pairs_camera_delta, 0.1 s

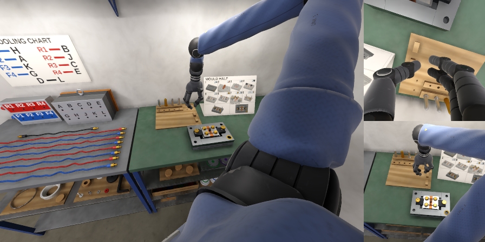R 76 -112 845, -2 78 63, -93 22 -30, 16, tips 0 -20 176, 15 19 178, -15 18 177. Base. Head -44 40. Camera 609, 0 -76 -65

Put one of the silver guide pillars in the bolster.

position x=-23 y=-30 z=+37 rotation rx=+1.4 ry=+2.0 rz=+3.0 grip=+4 thumb thumb_x=+0 thumb_y=-2 thumb_z=+1 index index_x=+0 index_y=+1 index_z=+1 middle middle_x=+0 middle_y=+2 middle_z=+0 | base forward=+0 left=+0 turn_left=+0.0 | head pan=+0.1 tilt=+0.0
